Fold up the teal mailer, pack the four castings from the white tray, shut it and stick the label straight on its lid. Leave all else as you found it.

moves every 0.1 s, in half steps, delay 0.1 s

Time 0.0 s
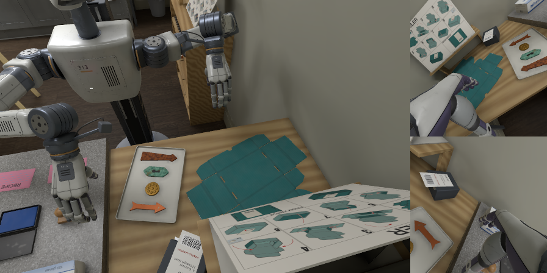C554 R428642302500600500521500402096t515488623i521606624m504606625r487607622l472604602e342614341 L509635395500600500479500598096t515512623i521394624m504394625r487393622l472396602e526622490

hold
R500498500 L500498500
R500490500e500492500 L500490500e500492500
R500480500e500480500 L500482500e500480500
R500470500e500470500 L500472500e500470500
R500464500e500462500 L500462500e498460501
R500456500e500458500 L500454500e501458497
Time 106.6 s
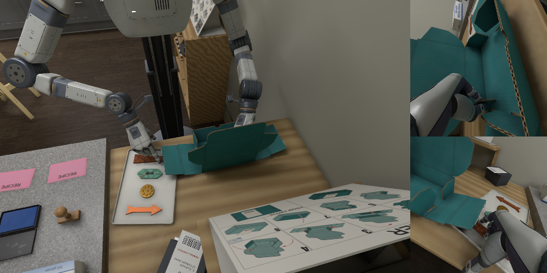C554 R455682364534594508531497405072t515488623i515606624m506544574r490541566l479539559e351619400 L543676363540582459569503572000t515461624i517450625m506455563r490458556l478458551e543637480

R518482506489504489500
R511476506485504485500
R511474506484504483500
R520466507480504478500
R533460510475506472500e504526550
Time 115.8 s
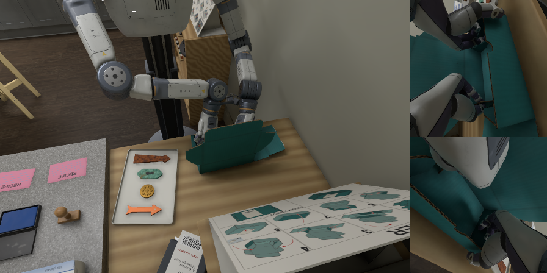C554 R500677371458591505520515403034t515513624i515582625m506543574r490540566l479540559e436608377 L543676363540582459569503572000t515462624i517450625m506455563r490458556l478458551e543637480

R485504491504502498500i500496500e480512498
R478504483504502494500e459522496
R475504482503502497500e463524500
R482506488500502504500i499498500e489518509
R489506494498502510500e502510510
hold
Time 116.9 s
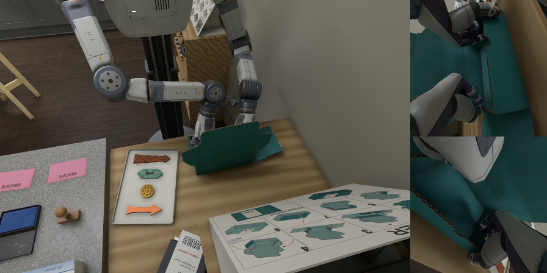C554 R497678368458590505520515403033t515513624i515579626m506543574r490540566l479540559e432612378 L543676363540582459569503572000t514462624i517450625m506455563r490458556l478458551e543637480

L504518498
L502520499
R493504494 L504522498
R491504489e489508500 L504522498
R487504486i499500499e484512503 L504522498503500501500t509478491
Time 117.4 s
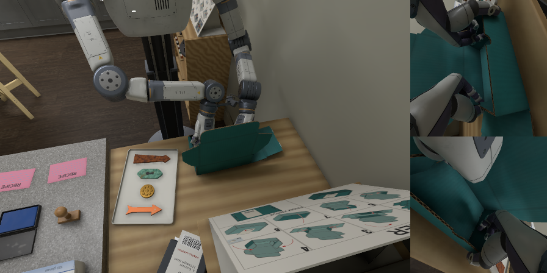C554 R497677369458590505520515403034t515513624i515581626m506543574r490540566l479540559e432612378 L543677363540581458569503572000t513462624i517450625m506455563r490458556l478458551e542637480

R484506487e483516505
R483506490501502502500e482512503
R483506492i498498500e486510502
R482506493 Lt511478491i504518492
R482506493
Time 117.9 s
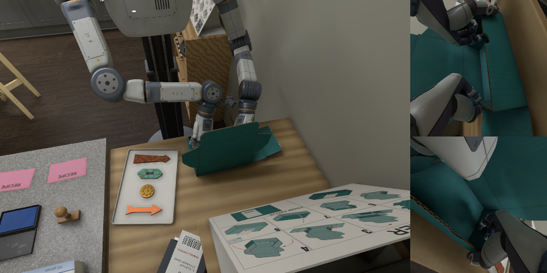C554 R496677367458591505521515403034t515513624i516582625m506543574r490540566l479540559e429615379 L543677363539582457570504572000t513462624i517450625m506455563r490458556l478458551e543637480

R483506492i497497500
R486506493 L506520499t504479492i504521490
Ri496497500
hold
Ri496497500
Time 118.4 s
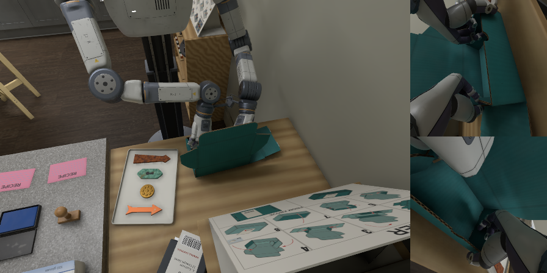C554 R495677367458591505522515403034t515513624i516581625m506543574r490540566l479540559e427615378 L542677363539582457570504572000t511461623i517450625m506455563r490458556l478458551e543637480

Lt508480492
R497508493499500509500i497497500 L507522501
R508510492499496513500 L507526506
R510514493497496519500i497497500 L509530511
R512518497495498519500 L510532513
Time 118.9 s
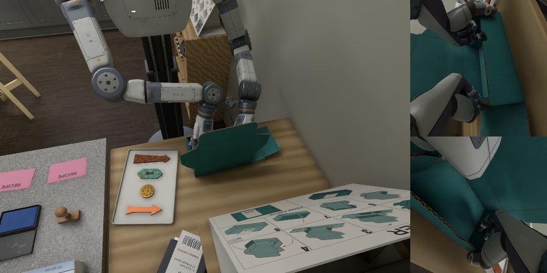C554 R495678367455589503523515404033t515513624i514579625m506543574r490540566l479540559e430614379 L542677363539581457570504572000t510461623i517450625m506455563r490458556l478458551e543637481

R505514496496500517500t500501500i499500500e525508524 L510532513
R494508496499500509500e500514515 Lt509482494i504522490
R484500494i500502500e483512501
R479498492i500502500
R476498489t500501500i499503500
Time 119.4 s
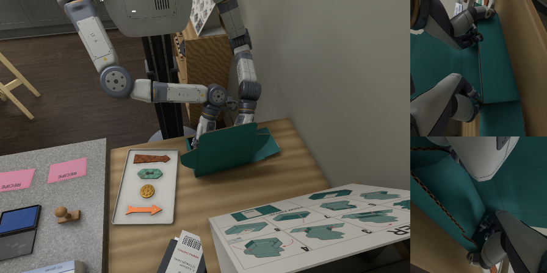C554 R495679366447585501524516404033t515513624i515578626m506543574r490540566l479540559e434615382 L543678364539581457570505572000t506457622i516447626m506455563r490458556l478458551e543636482

R475498487
R473498488
R474500489
R476502489i496499499
Ri496498499
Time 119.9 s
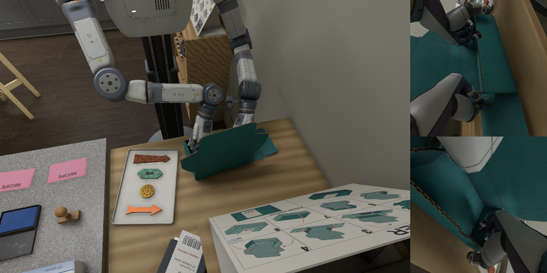C554 R492677365448585500525515404034t515513624i517583626m506543574r490540566l479540559e430616380 L542679365538582457570505571000t506457622i516447626m506455563r490458556l478458551e543636482

Ri496497499
hold
Ri496497500
R491506495501502502500 L510522502
R496506495503498497500 L505518502
R496504495506490493500 L500514500
R494502496508480492500i498497500 L496512500
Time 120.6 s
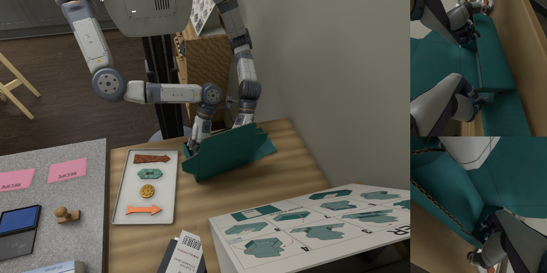C554 R492677365449586500527516405033t515514624i514581625m506543574r490540566l479540559e429616380 L542679365538582457570505571000t506458622i516448626m506455563r490458556l478458551e543636482

R490502498508472492500 L490512498
R488502497508466492500 L488512497
R488500497508462492500 L488512497
R487500495510460493500i499500500 L488514497
R487500495513460495500i500501500 L488514497
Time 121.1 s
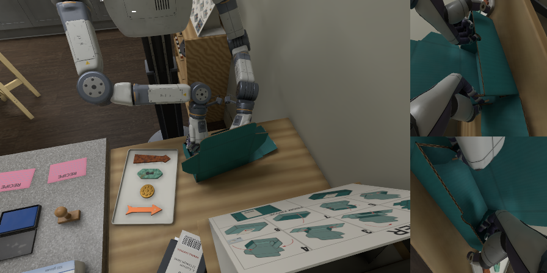C554 R490678364455589493549518415032t515514624i513578625m506543574r490540566l479540559e419615375 L540678364539582458569504572000t507459623i517449625m506455563r490458556l478458551e541638482

R487500495513460495500e452480473 L490514498
R488498492511460495500i501502500 L493516499
R490498491511460495500 Lt509481493i504520491
R490500491512462497500
R489500489512462497500
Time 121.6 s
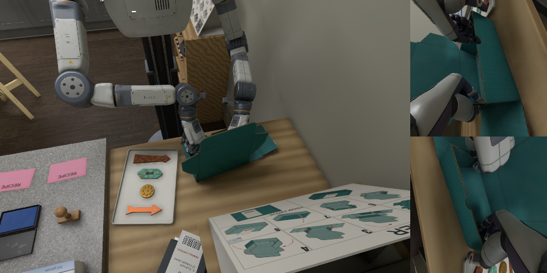C554 R488677363462592487575522438033t515514624i514580625m506543574r490540566l479540559e407611369 L538678363540582458569504572000t507460623i517450625m506455563r490458556l478458551e539639481

R491500489514460496500
R493498488514460498500i501500500
R495500489515460500500
R495500489516462502500e486468482
R495500487516462502500
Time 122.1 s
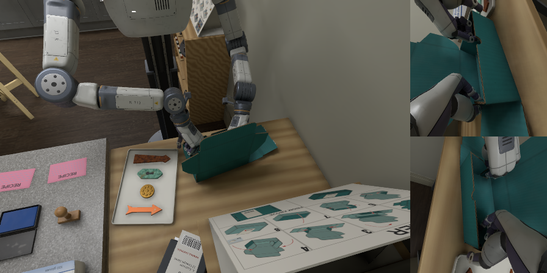C554 R486677361468594486591526468033t515514624i515581625m506543574r490540566l479540559e400606365 L538678363540581458569504572000t507460623i517450625m506455563r490458556l478458551e539639481

R496498486517462504500i500499501
R497500488517464504500
R498500486518464506500
R499504487519464503500i500498500m500500501
R500504485519462503500 Lt508481492
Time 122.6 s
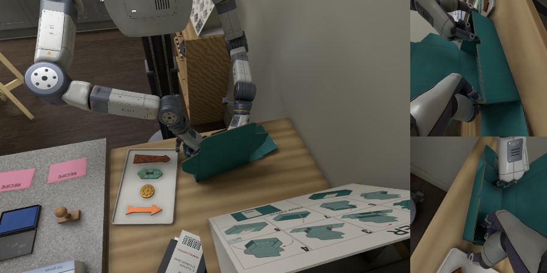C554 R486676359469595489595531501034t515514624i515582626m506543574r490540566l479540559e399599362 L538678363540581458569504572000t507460623i517450625m506455563r490458556l478458551e539638481

R499504487516468502500i500498499
R498504490510480502500i500498499
hold
hold
Ri500498500
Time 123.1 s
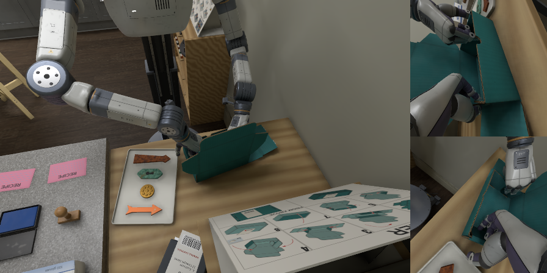C554 R486677357470595492592531524033t515514624i515581625m506544574r490540566l479540559e402598361 L538679363540582458569504572000t507460623i517450625m506455563r490458556l478458551e539638481

Rt500503500i500499500
R501506497501498502500t500505500
R505512496500492504500i500499500
R508516499498490505500t500504500i500500501
R511516500498490505500t500504500i500500501 L499514503
R510514502500490504500
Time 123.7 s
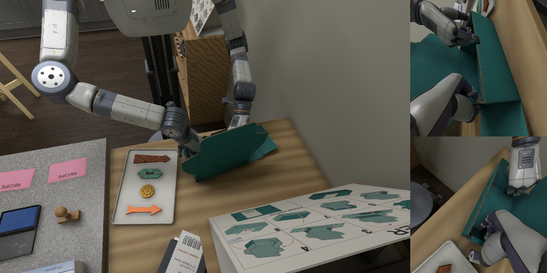C554 R487678357469594489590533528028t515519624i515581626m506543575r490540566l479540559e404598362 L538679363540582458569504572000t507460623i517450625m506455563r490458556l478458551e539638481

R510510502501490502500t500504500 Lt507480492
R508508503500492500500t500504500i500500499
R505506502
Ri501496499
R500504500t501514497i502484498m500500497r500500498l500500498
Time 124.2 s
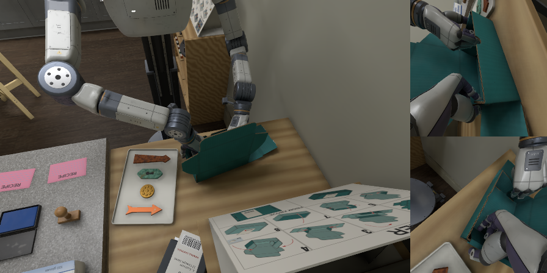C554 R489680357469594487588534534024t515522625i515580625m506543575r490540566l479540559e408599362 L538679363540582458569504572000t506460622i517450625m506455563r490458556l478458551e539638481

R497504499t502526492i503473494r500500497
R497504497t503530490i503472493m500500497l500500497
R497502499t502528490i502477493m500500497r500500497
R497502499m500500497r500500497l501500498
R497502499t503527490i503478493m500500497r500500497l501501498
